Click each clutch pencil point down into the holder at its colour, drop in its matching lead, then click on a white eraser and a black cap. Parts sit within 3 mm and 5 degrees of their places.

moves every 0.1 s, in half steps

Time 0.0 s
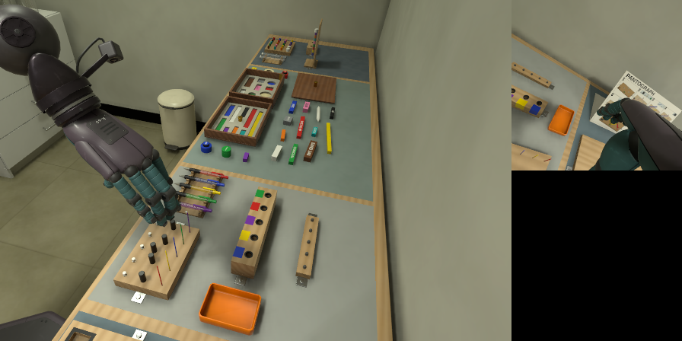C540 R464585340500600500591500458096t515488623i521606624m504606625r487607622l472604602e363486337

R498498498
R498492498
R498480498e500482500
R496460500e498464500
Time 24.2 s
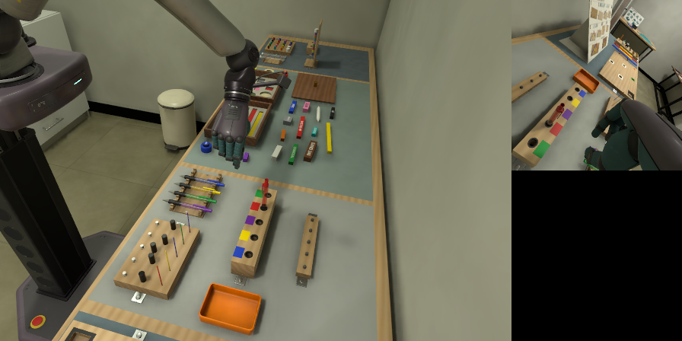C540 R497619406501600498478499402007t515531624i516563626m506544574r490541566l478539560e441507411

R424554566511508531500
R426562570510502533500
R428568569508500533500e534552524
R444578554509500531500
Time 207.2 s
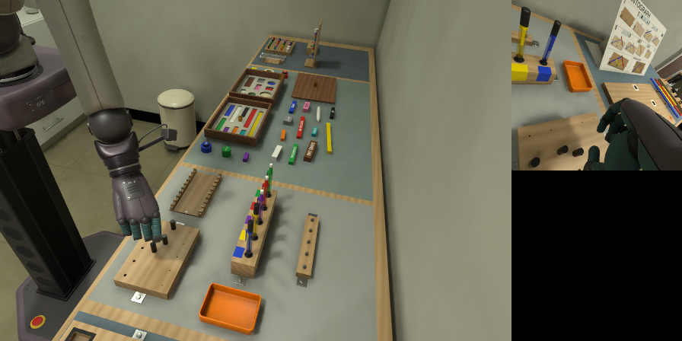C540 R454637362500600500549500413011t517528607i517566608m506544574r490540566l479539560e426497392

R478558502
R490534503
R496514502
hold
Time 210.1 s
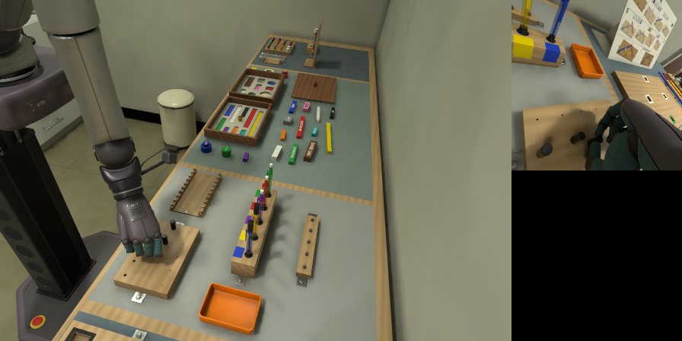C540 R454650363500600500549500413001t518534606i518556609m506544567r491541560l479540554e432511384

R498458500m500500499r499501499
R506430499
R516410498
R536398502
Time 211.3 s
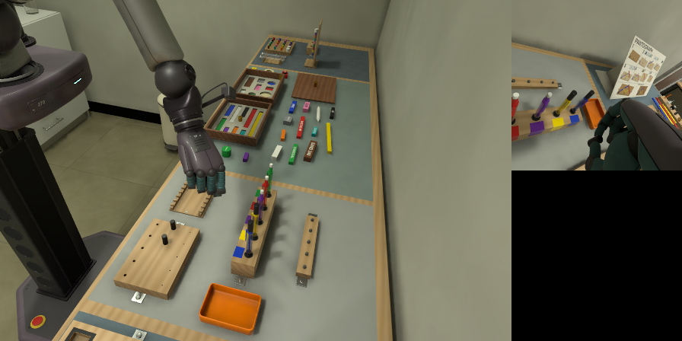C540 R488616378502600496549496413001t518534606i518556609m506544566r490541559l479540554e429490421

R601466549496500500500
R601484531
R597502511
R581514495
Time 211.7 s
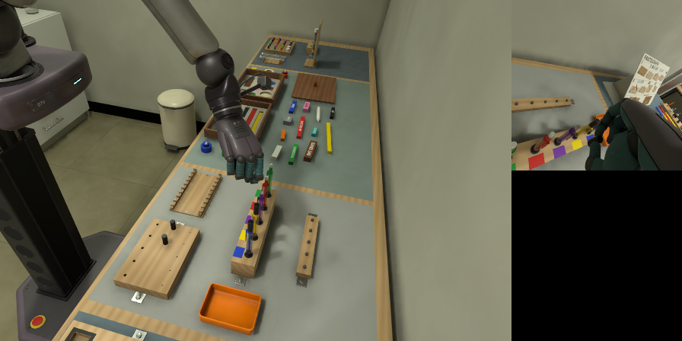C540 R506614383501600494549494413001t518534606i518556609m506544566r490541559l479540554e433494419

R558516488
R529510489
hold
R500500496
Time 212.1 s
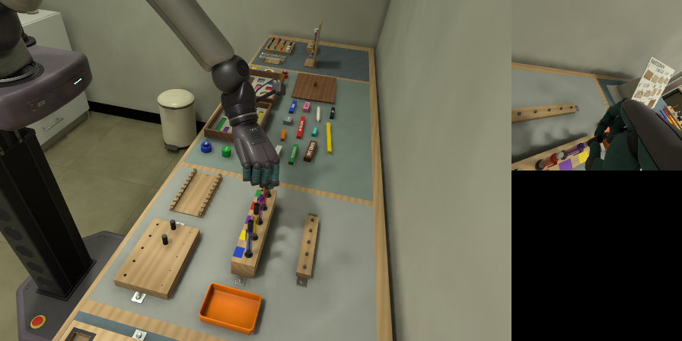C540 R512616381502600494549494413001t518534606i518556609m506544566r490541559l479540554e437499416

R498498498
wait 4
R496498498
hold
hold
R498508496
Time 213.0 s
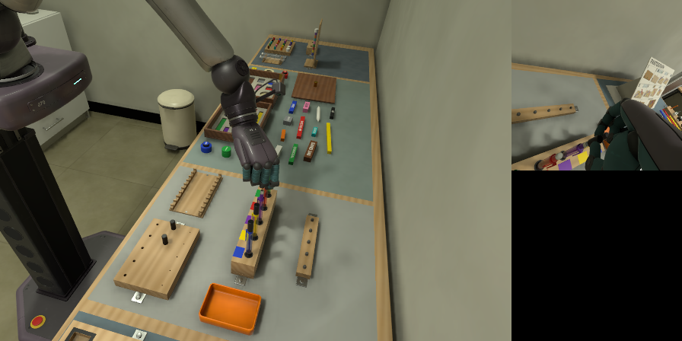C540 R512616381502600494549494413001t518534606i518556609m506544566r490541559l479540554e437499416

R498516496
R498524496
R498524498
R498528500e517520512
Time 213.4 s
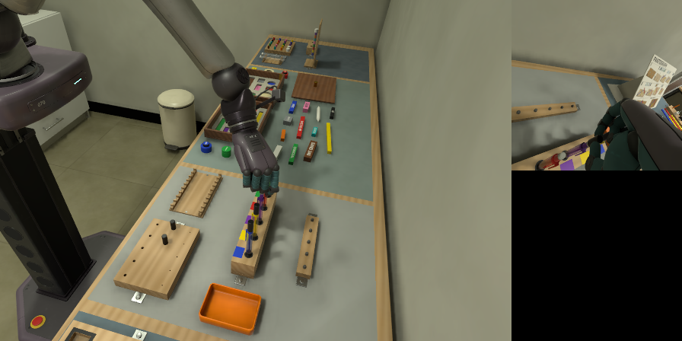C540 R512620380502600494549494413001t518534606i518556609m506544566r490541559l479540554e439502416

R498528500t499502499
R498520500t500501500i500499500
Rt500499500i500501500
Rt501496501i500503500
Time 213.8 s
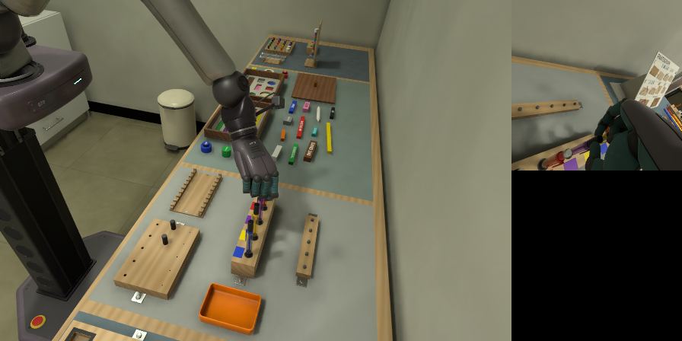C540 R512624381502600494549494413002t518533606i518558609m506544566r490541559l479540554e441504418

Rt500495501i499505499
Rt500496500
Rt500500499i500504499m500500503r500500502l500500502
Rm500499505r500501503l500500503
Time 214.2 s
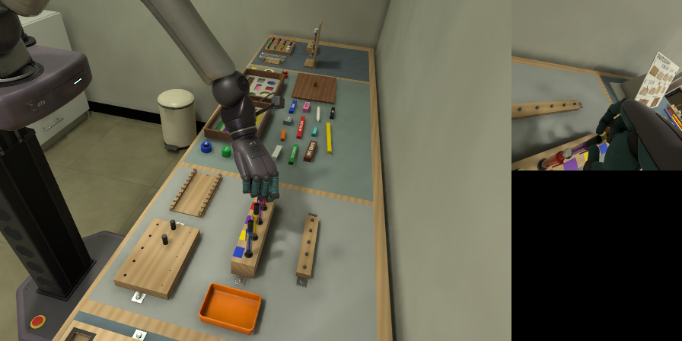C540 R512624381502600494549494413009t518529606i518563608m506544568r490541560l478540555e441504418

R496496500i500501500m500500506r500500504
R494486497504500500500m500500505r500500502
R492474495506500503500r500500502l500500502
R493466493508500503500r500500502
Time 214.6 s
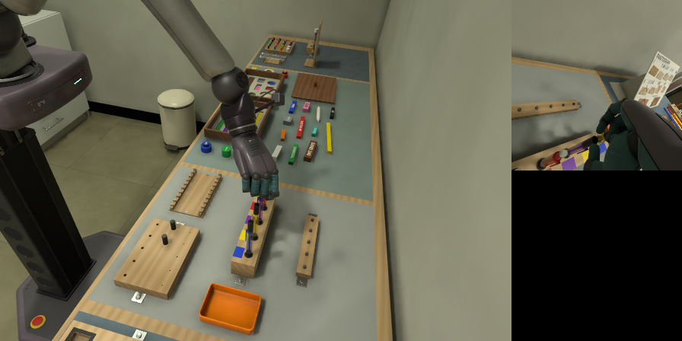C540 R512621380501600496549496413008t518530606i518564608m506543574r490541564l478540558e440503416

R492466495508500503500
R494476497r500499501l500499501
R494488499504500500500r500499501
Rl501499501
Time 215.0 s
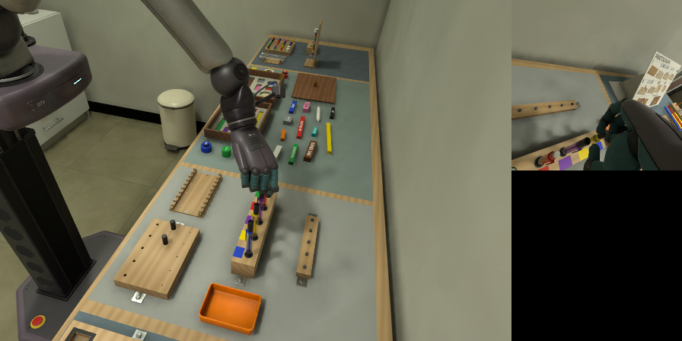C540 R511617380500600500549500413008t518530606i518564608m506544574r490540565l478539559e437500413

Rt499505500i500495500
hold
Ri501495499
Ri501494499
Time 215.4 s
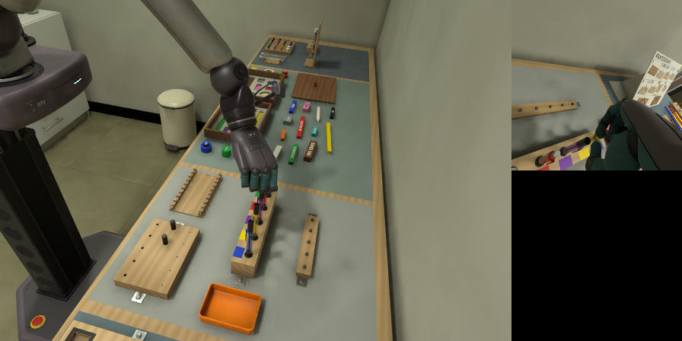C540 R511617380500600500549500413001t517535606i518558608m506544574r490540566l479539560e436499413

Rt500501500
Rt500501500i500495500
Rt500502500i500496500
Rt500503500
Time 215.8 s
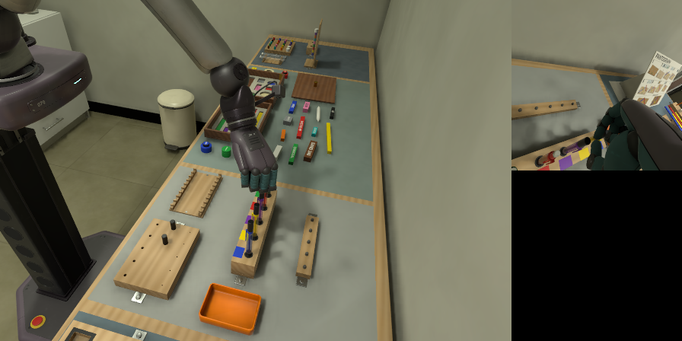C540 R511617380500600500549500413000t517537606i519552608m506543574r490540566l479539560e436499413

Rt500503500i500498500
Rt500504500
Rt500504500
Rt501500500
Rt501502498i501497498m500500499r500500499l500500499
Ri501496498m500500497r500500497l500500498
R498500500t500504497i501495497l500500497
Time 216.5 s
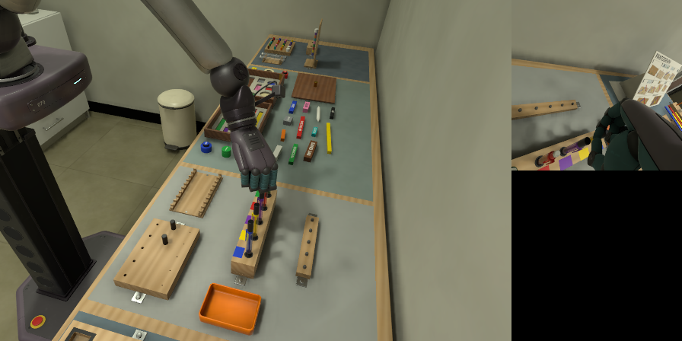C540 R511617380500600500549500413000t518540606i520551608m507544573r490540565l479539559e436499413

R502512502t500502499i500497499m500500497r500500497
R506524505m500500497r500501498l501501498
R506532505r500501498
R502532502l500501499
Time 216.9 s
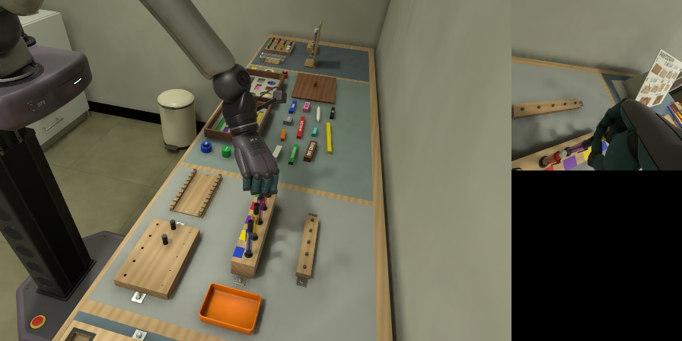C540 R512621381500600500549500413000t517539606i519550607m507544569r490541561l479540556e438502413

R496530500l500500499
R494538501t501509496i501493496
R496538502t503516492i503487492m500500499r500500499l500500499
Rt503519490i503484490m500500497r500501498l500501498
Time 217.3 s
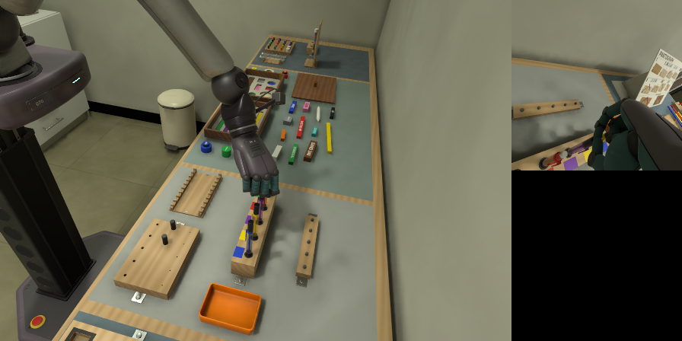C540 R512622381502600499549499413000t517540603i521550605m507544568r490541560l478540555e439503413

Rt503518491i502485491r500501497
Rm500500497l500501498
Rm500501498r500501498l500501498
R492532501
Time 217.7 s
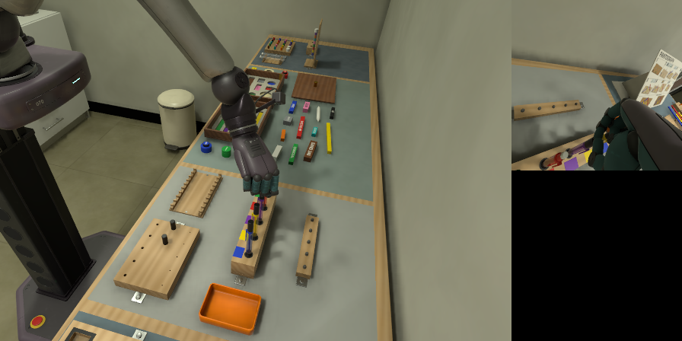C540 R513622381502600499549498413000t517540603i520550605m507544564r490542557l478542552e439503413

R492514501t502512495i501492495m500500501r500500501l501499501
R488494503t501499502i499505501m500500506l501498503
R463478510t500490504i498514503m500501507r500499505l501498506e477468512
R430468514t500488504i497514503m500500506r500499504l500499504e463448524
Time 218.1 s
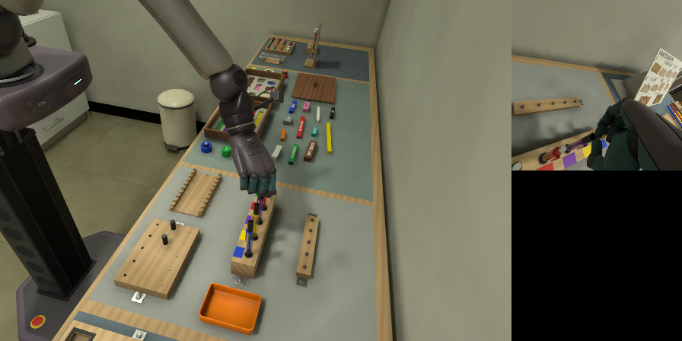C540 R509620381500600500549500413002t517535606i519559607m507545570r490542561l479540556e438501413

R398472511m500499505e456442535
R379490499t500496499r500500502l500500502e462450536
R380516479t500499499e478472534
R384530461r500500502l500500502
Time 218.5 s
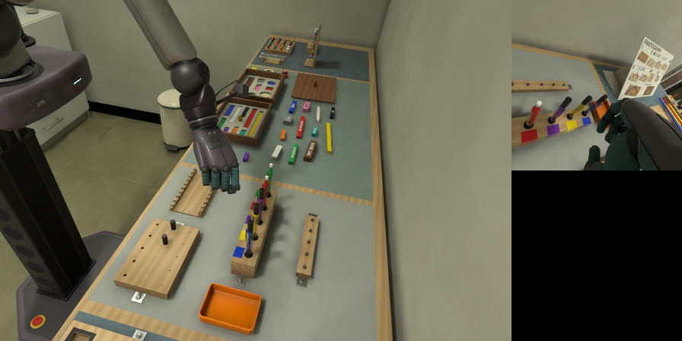C540 R489619381501600500549499413010t517529606i517565608m507543574r490541564l479539558e431492420

R389538452r500500502
R389540450e501504474
R387544449r500499501e492504425
R389546450e484508388
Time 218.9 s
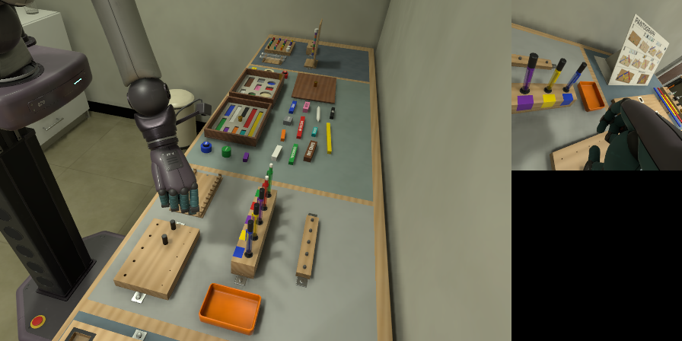C540 R472626373500600500549500413010t517529606i517565608m507543574r490541565l478539559e431492417

R410560462r500499501e496528387
R432576478e513550399
R459578491e524560424
R476564499e526554449
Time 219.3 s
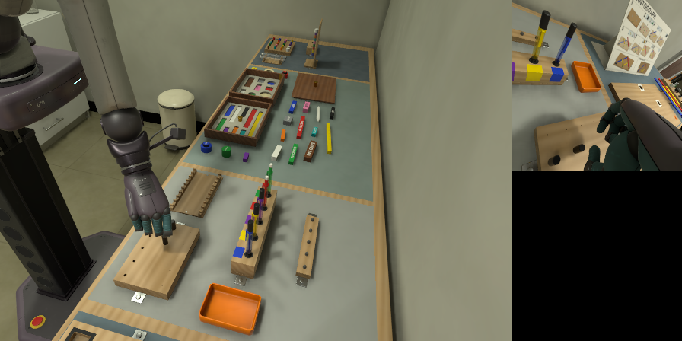C540 R459639368500600500549500413010t517529606i517565608m507543574r490540566l478539559e432499399

R490538501e517534474
Re509518489
hold
hold
R502516504
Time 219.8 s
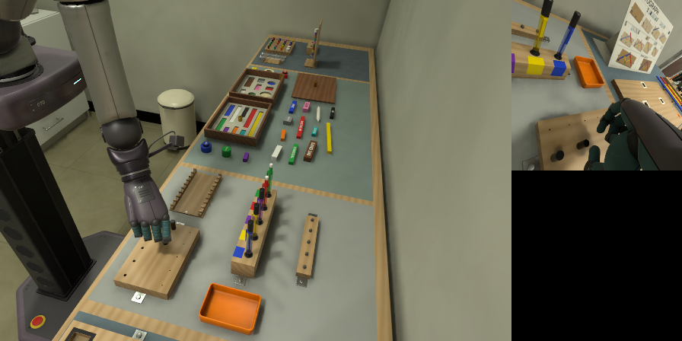C540 R458643368500600500549500413010t517529606i517565608m507543574r490540566l478539559e434504396

R503532506
R503544506
R502542502
R500528500
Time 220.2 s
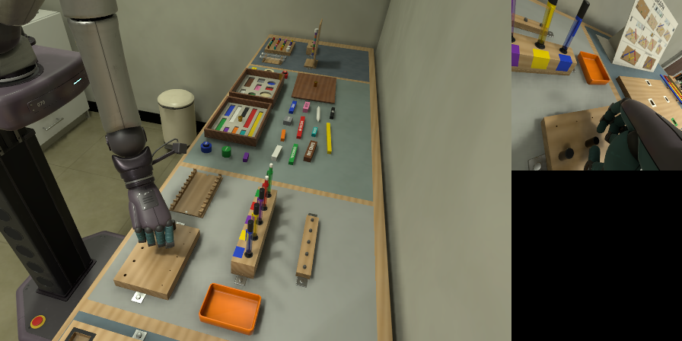C540 R459649369500600500549500413010t517529606i517565608m507543574r490540566l478539559e437510394

hold
hold
Rt501505500i501495500
hold
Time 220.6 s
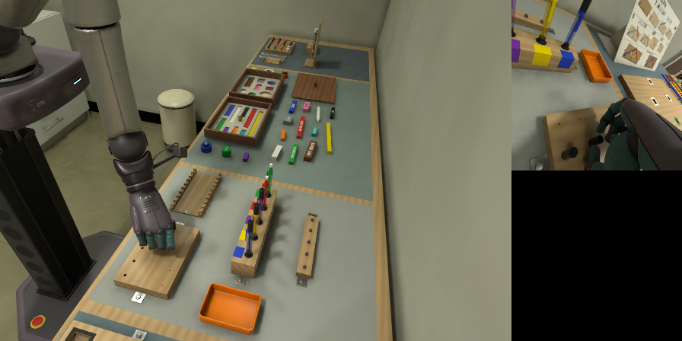C540 R459651369500600500549500413009t517530606i518564608m507543574r490540566l478539559e438511393

Rt500504500i500495500
Rt500502500i501495500
Ri501495500
Rt500502500i501495500
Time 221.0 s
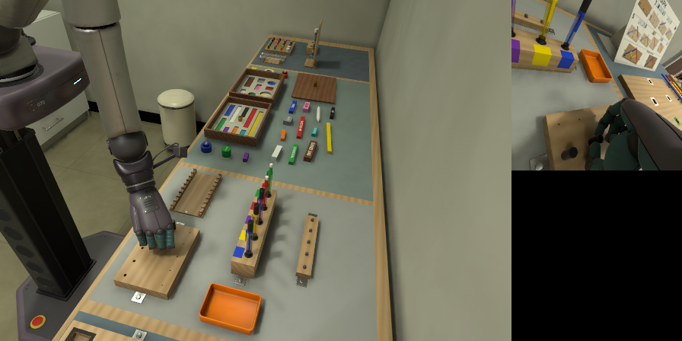C540 R459651369500600500549500413002t518534607i519558608m507543574r490540566l478539559e438511393

Rt500500499i500499499m500500499r500500499
Rt500501498i500499498m500500497r500500497l501500498
hold
Rt500504499i500496499m500500497r500500497l501500497
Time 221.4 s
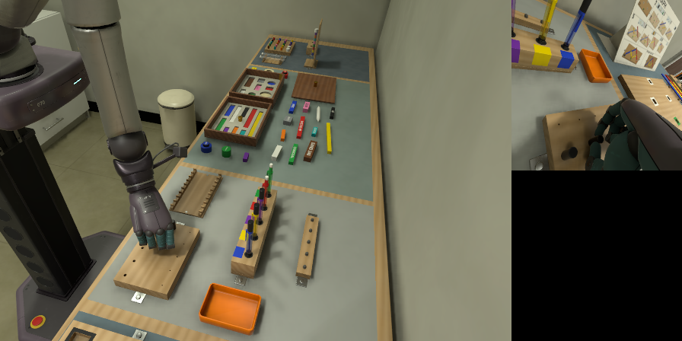C540 R459651369500600500549500413001t518534606i519557607m507543572r490540564l479539558e438511393

Rm500500497r500500497
Rm500500497l500500498
Rm500500497r500501498l500500498
Rl500501498
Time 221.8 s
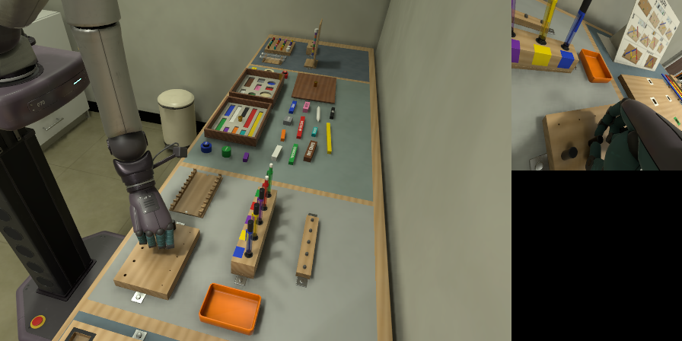C540 R459651369500600500549500413001t517534606i518557608m507544568r491540561l479540555e438511393

R498496500
R498480500m500501499r499501499
R500456500
R506428499
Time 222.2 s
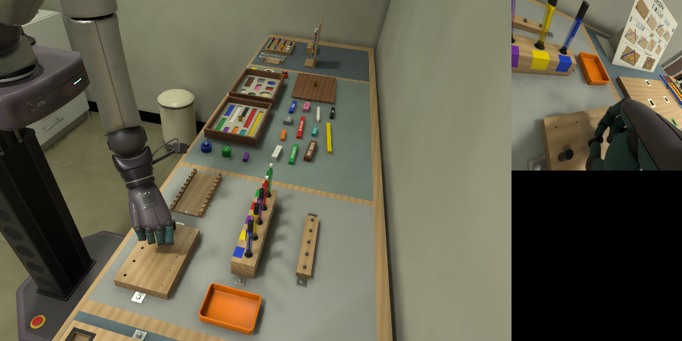C540 R459646369500600500549500413001t517534607i518557609m507544566r490541560l479541554e437508395

R516408498
R534400502
R553402514498500500500
R573418534e489454618
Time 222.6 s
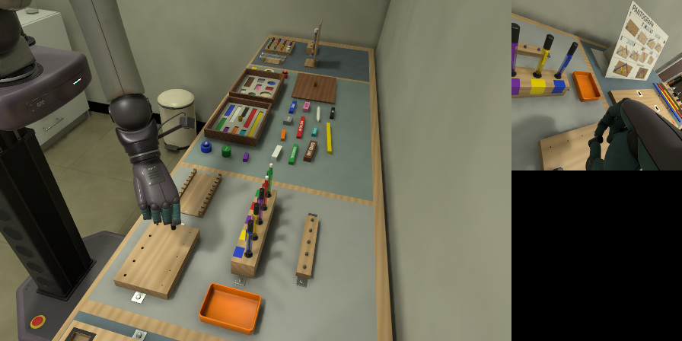C540 R466629370500600499549499413001t517534607i518557609m507544566r490541560l479541554e430495406

R587434554496500500500e502476627
R595448567e507492616
R599454571496500498500e503496583
R597458571496500498500
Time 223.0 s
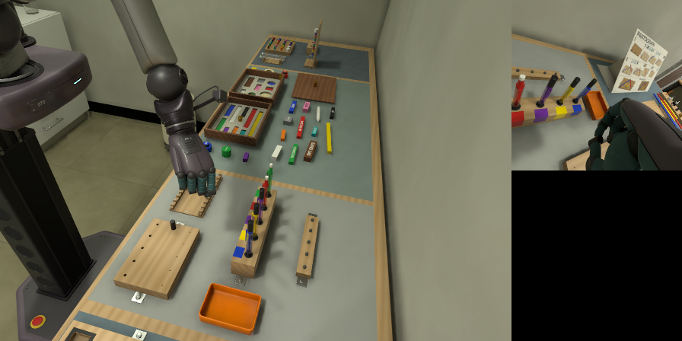C540 R483620381501600497549497413001t517534607i518557609m507544566r490541560l479541554e431491426

R593460571
R593462569496500500500
R596466563
R598482541
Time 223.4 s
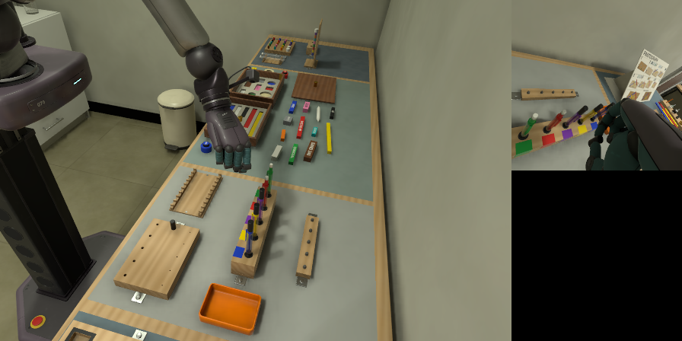C540 R500614393501600495549495413001t517534607i518557609m507544566r490541560l479541554e431492427

R597500515
R581514495
R560516488500500498500
R531510489
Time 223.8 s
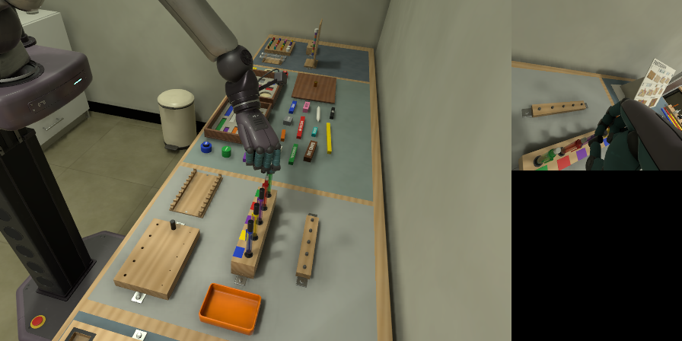C540 R514616393501600495549495413001t517534607i518557609m507544566r490541560l479541554e437499424

hold
hold
hold
hold
R500508498e507510511
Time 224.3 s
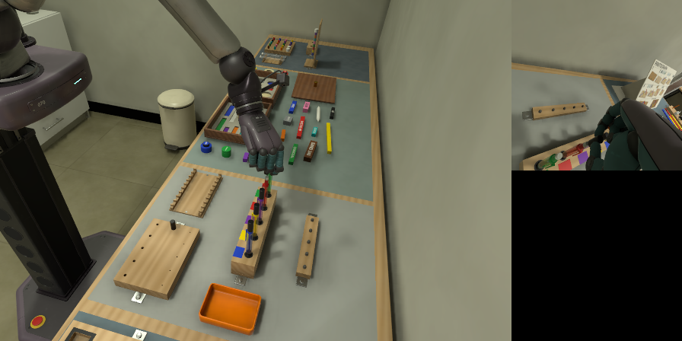C540 R515616393502600495549494413001t517534607i518557609m507544566r490541560l479541554e438500423

R502518498e513516511
R502524500e515520510
R498526500e516520504
R496528498
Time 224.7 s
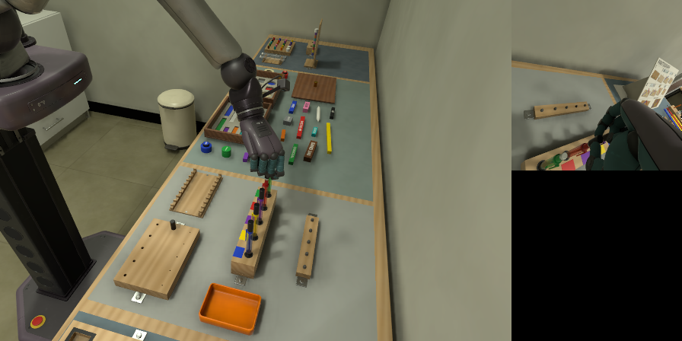C540 R516620393502600495549494413001t517534607i518557609m507544566r490541560l479541554e440503425

R496528498t501502499i501497498
R496520498t500501500i500499500
Rt500499500i500501500
Rt500497500i500503500
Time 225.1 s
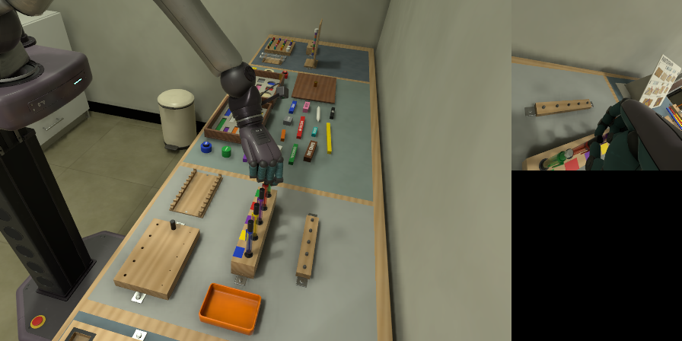C540 R516624392502600495549494413002t518533607i518557609m507544566r490541560l479541554e442505425

Rt500495501i500505499
Rt500496500
Rt500500499i499504500m500499503r500500502l500500502
Rt500502499m500499505r500500503l500498503
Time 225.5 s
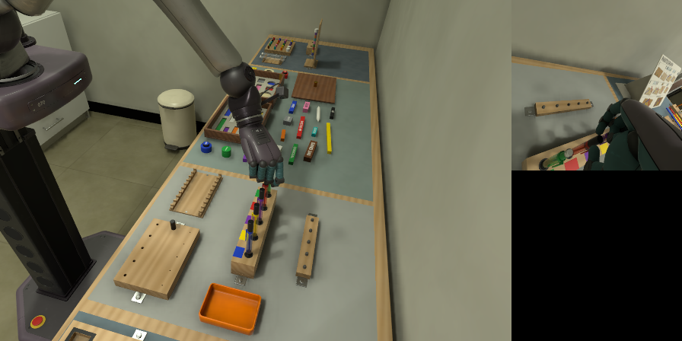C540 R516624392502600495549494413009t518529607i518562608m507544567r490541560l479541554e442505425

R498496500m499500506r500500503
R496486498502500500500m499500504r500500502l501499503
R492474495506500503500r500500502
R491464493508500503500m500500502r500500502
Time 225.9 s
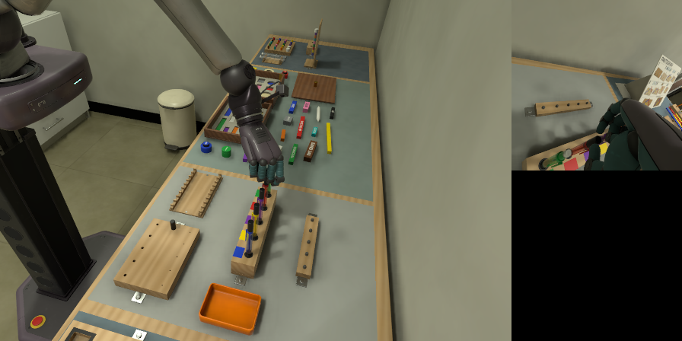C540 R516623393502600495549495413007t518531606i518564608m506543573r490541563l479539558e441504424

R490464495510500503500l500500501
R492476497r500499501l500500501
Ri500499499r500499501
hold
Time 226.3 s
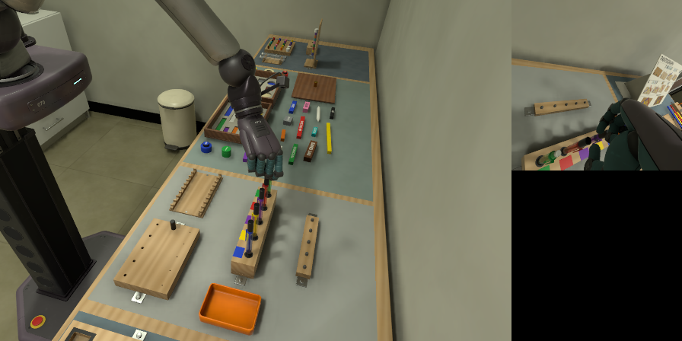C540 R514617392500600500549500413007t518531606i518564608m506543574r490540565l479539559e438500420

Rt500505500i501494500r500500501
Ri501495500
Ri501495500
Ri501495500
